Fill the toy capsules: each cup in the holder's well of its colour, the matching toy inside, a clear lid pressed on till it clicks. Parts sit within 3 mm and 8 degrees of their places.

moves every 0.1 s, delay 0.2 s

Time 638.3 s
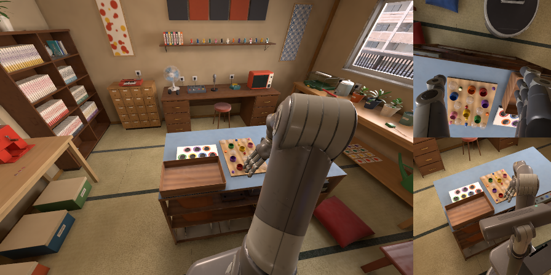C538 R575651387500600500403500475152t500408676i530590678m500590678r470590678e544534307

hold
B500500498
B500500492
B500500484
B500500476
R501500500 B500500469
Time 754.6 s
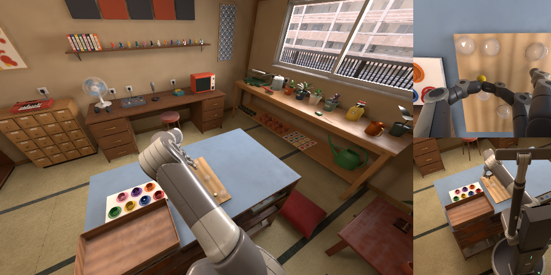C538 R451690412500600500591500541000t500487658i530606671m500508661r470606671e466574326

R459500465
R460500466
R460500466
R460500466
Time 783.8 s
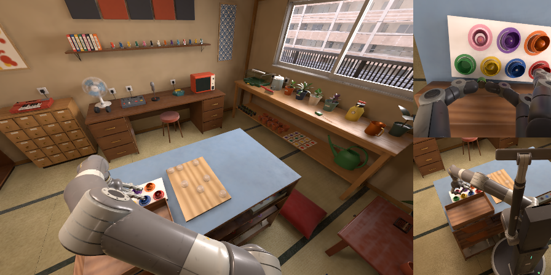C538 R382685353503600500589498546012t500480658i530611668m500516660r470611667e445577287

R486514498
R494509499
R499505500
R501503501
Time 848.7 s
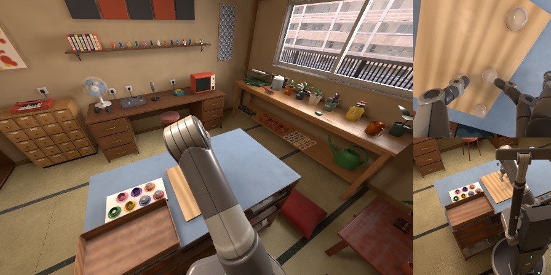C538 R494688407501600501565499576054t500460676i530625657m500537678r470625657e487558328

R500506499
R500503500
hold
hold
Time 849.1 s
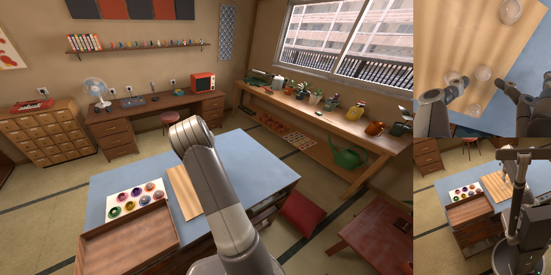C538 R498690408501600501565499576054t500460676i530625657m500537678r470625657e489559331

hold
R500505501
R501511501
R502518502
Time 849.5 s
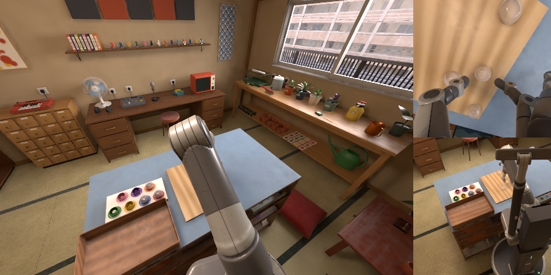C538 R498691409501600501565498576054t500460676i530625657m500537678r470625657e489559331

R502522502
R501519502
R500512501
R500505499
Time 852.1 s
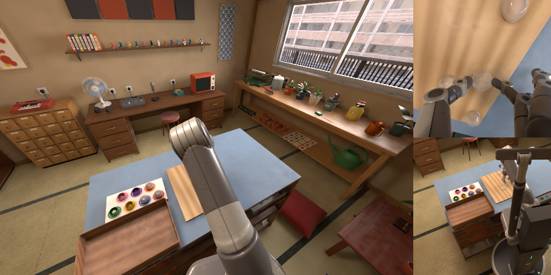C538 R497695408501600502565498576039t500468676i530609669m500530678r470609669e488562334

R458481481500496499500
R454487479499494500500
R453493479499492500500
R452497479499491500500
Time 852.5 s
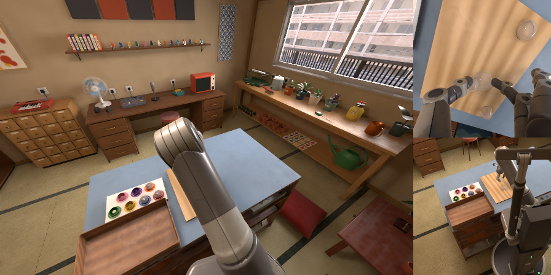C538 R481685401501600502562498579039t500468676i530609669m500530678r470608669e482556323

R452498478500490500500
R452499478500490500500
R452500478500490500500
R452500479500490500500
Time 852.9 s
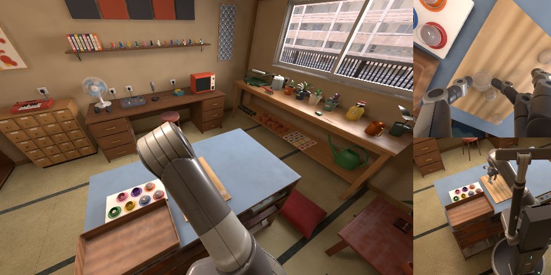C538 R460684392501600502550498586039t500468676i530609669m500530678r470608669e476555315

R452500478499490501500
R452500478499490501500
R453500479500490500500
R452500478500489500500e482509486
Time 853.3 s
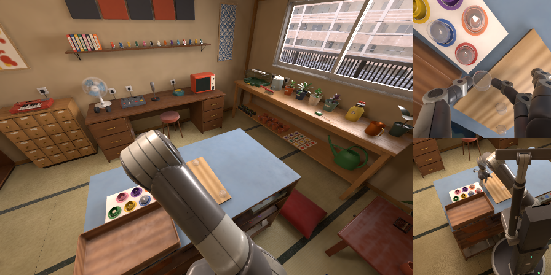C538 R439684382501600501536498593039t500468676i530609669m500530678r470608669e470556308

R452500478500489500500
R452500478500490501500
R453500479500491501500
R453500479500490500500
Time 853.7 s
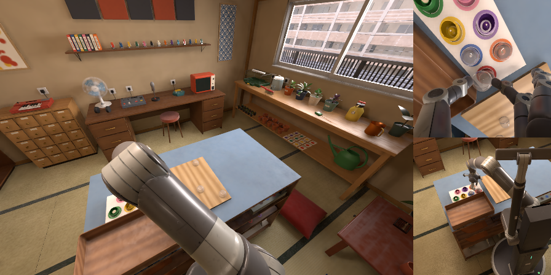C538 R417684372501600502521498598039t500468676i530609669m500530678r470608669e463560303

R453500478500490500500
R456502480500491501500
R468507485500493501500
R482512492500496501500
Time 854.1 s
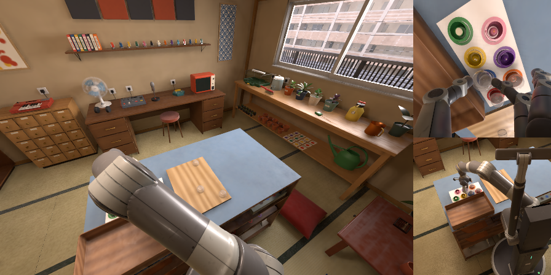C538 R397684363501600502506498600039t500468676i530609669m500530678r470608669e456566299

R491513496500498501500
R498509499
R501506500
hold
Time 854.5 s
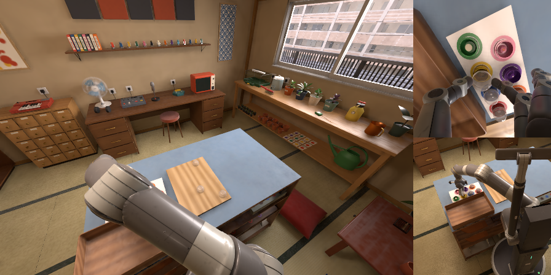C538 R389689359500600502501498600039t500468676i530609669m500530678r470608669e452572298

R500501500
hold
hold
hold
R500503500
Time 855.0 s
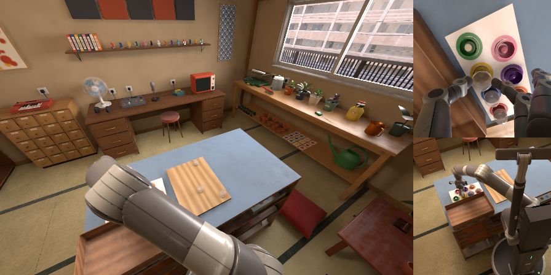C538 R389690359500600502501498600039t500468676i530609669m500530678r470608669e452572299

R499507499
R499509499
R499508500
R500506500
R501504500
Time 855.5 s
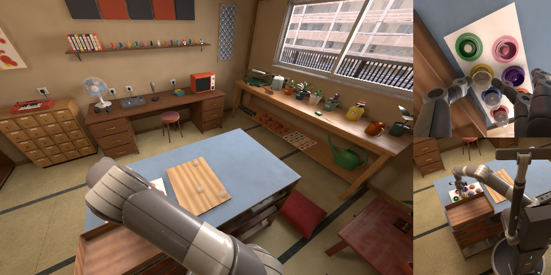C538 R389693359500600502501498600039t500468676i530609669m500530678r470608669e451574299

R501503500
R500503500
R500505500
R500506500
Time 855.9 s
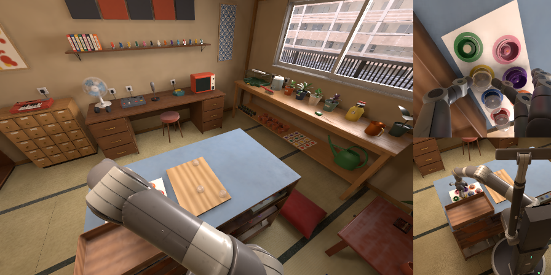C538 R389695359500600502501498600039t500468676i530609669m500530678r470608669e450575300

R500506500
R500505500
R500503500
R500500500
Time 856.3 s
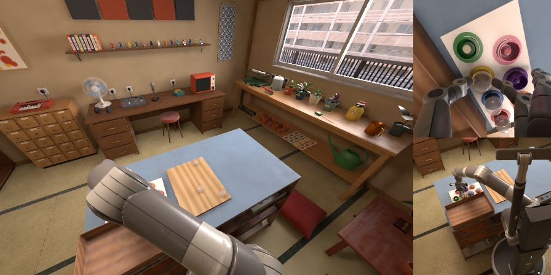C538 R388696359499600502501498600039t500468676i530609669m500530678r470608669e450575300

R500498500
R500496500
R500496500
hold
hold
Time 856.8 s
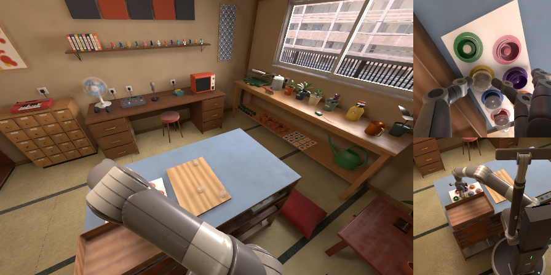C538 R389695359500600502501498600039t500468676i530609669m500530678r470608669e450575299

hold
hold
R501501500
R501502500
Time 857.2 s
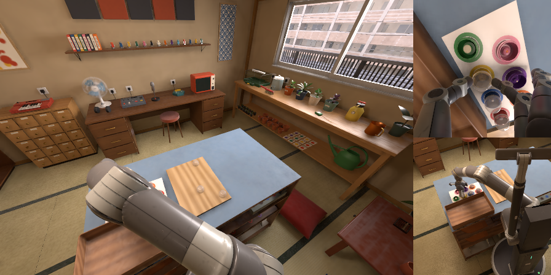C538 R389694359500600502501498600039t500468676i530609669m500530678r470608669e450575299

R500503500
R500502500t500504499m500494499
R500501500t500501500m500498500
Rt500499500m500501500
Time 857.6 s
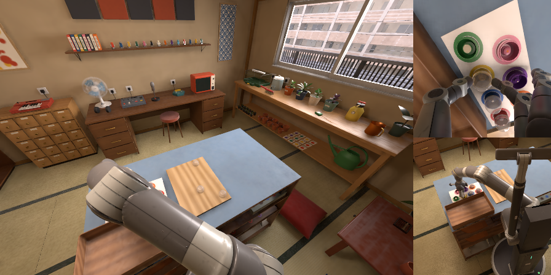C538 R389695359500600502501498600039t500468676i530609669m500530678r470608669e450575300

Rt500498500m500502500
Rt500496500m500503500
Rt500495500m500504500
Rt500493500i500508495m500506500r500508495
Rt500496500i500512492m500504500r500512491
Ri500512491r500512491
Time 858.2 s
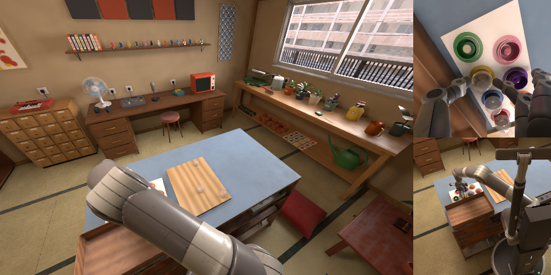C538 R389695359500600502501498600046t500464676i530609669m500534678r470608669e450575300

Rr500505496
Ri500505496r500508493
Ri500504497r500505496
hold
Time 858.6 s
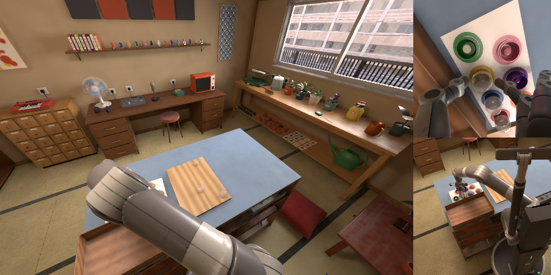C538 R389696359500600502501498600053t500461676i530621661m500537678r470620662e450575300

hold
R500495500r500501499
R502489501i500501499
R509482502
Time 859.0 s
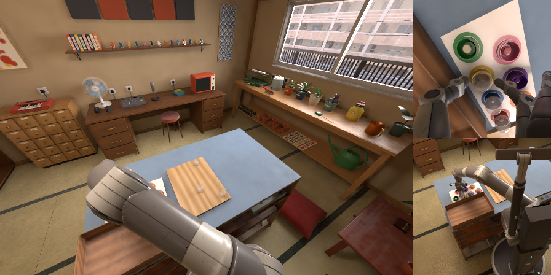C538 R389695359500600502501498600053t500461676i530624658m500538678r470624658e450575300

R518479505
R531480509
R544486513
R551493515e520478503
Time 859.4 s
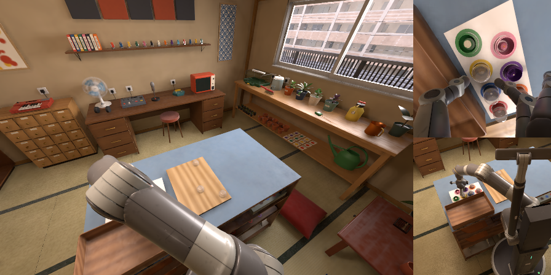C538 R393689360499600502501498600053t500461676i530625657m500538678r470625657e454569299

R552498515500500499500
R552500515
R551500515
R552500515
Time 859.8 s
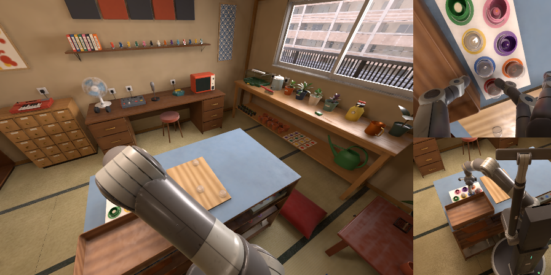C538 R413685366499600502501498600053t500461676i530625657m500538678r470625657e463559300

R552500515
R552500515
R552500515
R552499515
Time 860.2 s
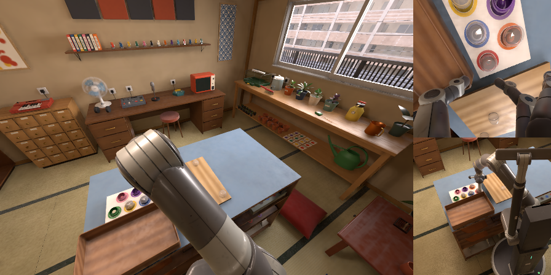C538 R436685373500600502501498600053t500461676i530625657m500538678r470625657e472552305

R552500514
R552500515
R552500515
R551499515e518496511
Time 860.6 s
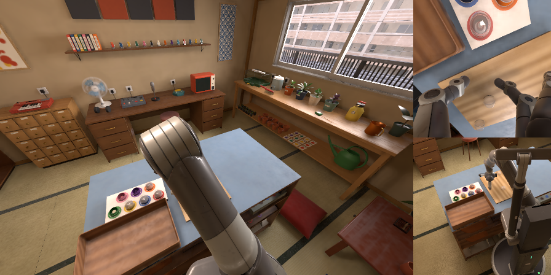C538 R459685380500600502500498600053t500461676i530625657m500538678r470625657e482548310

R549501513e516498511
R537507510
R523512507
R510512503
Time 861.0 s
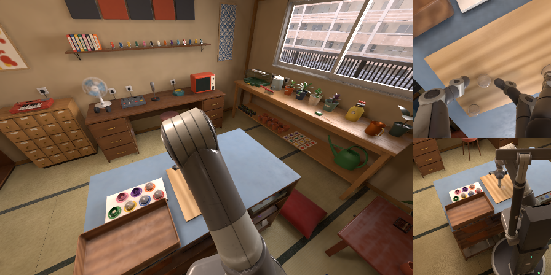C538 R481685386500600502500498600053t500461676i530625657m500538678r470625657e491546315

R503510501
R500506500
R500503500
hold
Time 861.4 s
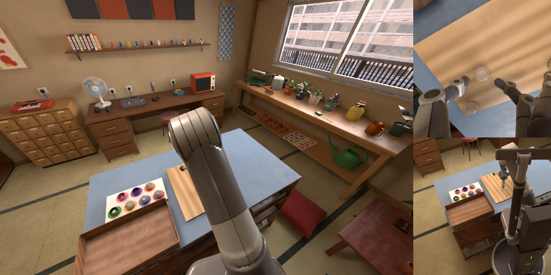C538 R488690388500600502501498600053t500461676i530625657m500538678r470625657e492548320

R500501500
hold
hold
R500504500
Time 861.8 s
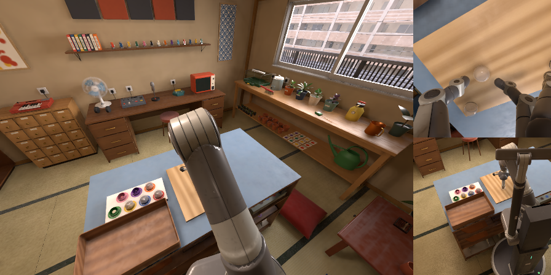C538 R488691388500600502501498600053t500461676i530625657m500538678r470625657e492548320

R501510499
R501518500
R502523500
R501519500
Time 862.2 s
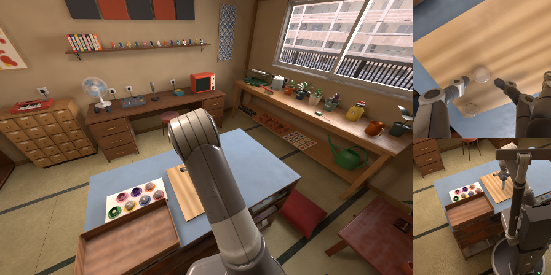C538 R488693388500600502501498600053t500461676i530625657m500538678r470625657e492549322

R500512500
hold
hold
R501500500
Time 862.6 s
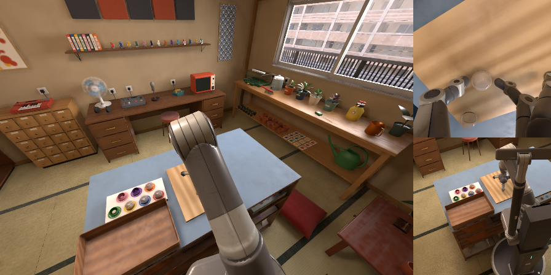C538 R488701388500600502501498600053t500461676i530625657m500538678r470625657e490554326

Rt500505500m500496500
R500500500t500506500m500495500
Rm500495500
Rt500506500m500495500
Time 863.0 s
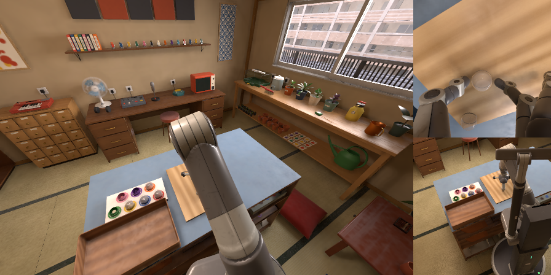C538 R488701388500600502501498600052t500461676i530625657m500537678r470625657e491554326

Rt500506500m500495500
Rt500502499m500498499
Rt500504498i500497502m500493498r500497502
Rt500507498i500493506m500488497r500493506
Rt500508498i500493506m500487497r500493506
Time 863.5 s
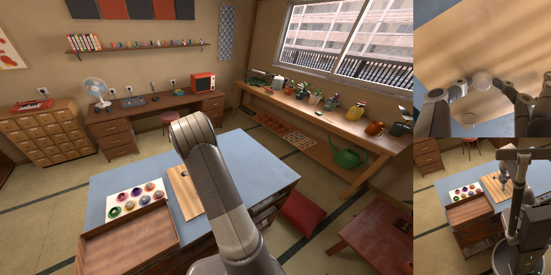C538 R488701388500600502501498600042t500467677i530625657m500533679r470625657e491554326

Rt500508498i500492506r500492506
Rt500505499i500492506m500493498r500492506
Ri500492506r500492506
Ri500493505r500493505
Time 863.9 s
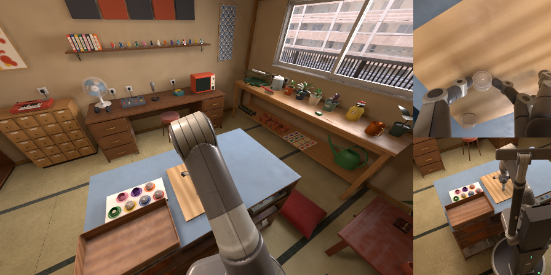C538 R488701388500600502501498600040t500468676i530617663m500531678r470617663e491554326

R500499500i500494504m500492498r500496502
R500495500
R499489500i500499500r500499500
R494481499
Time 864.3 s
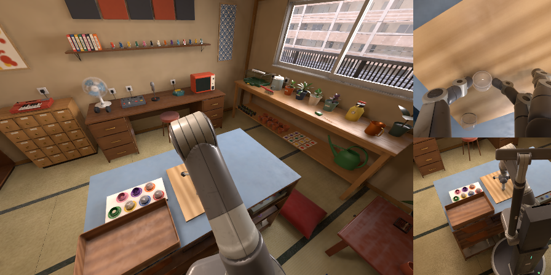C538 R488701388500600502501498600041t500467676i530608669m500531678r470608670e491554326

R486475499
R473473499
R460476498
R452481497
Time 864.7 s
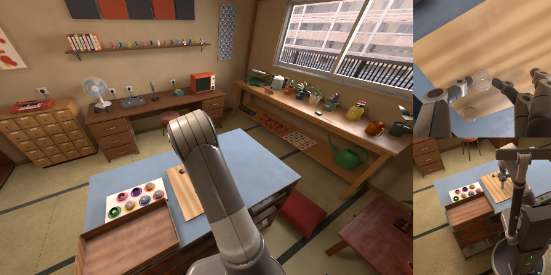C538 R485693388500600502501498600041t500467676i530607670m500531678r470607670e491550321

R449487497
R448493497
R447497497e475512493
R447499497e475514494
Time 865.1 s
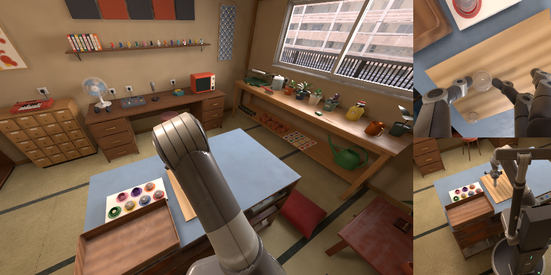C538 R466685387500600502501498600041t500467676i530607669m500531678r470607670e484549314

R447500497e477516496
R447500497e478517496
R447500497e478518497
R447500497e478520498
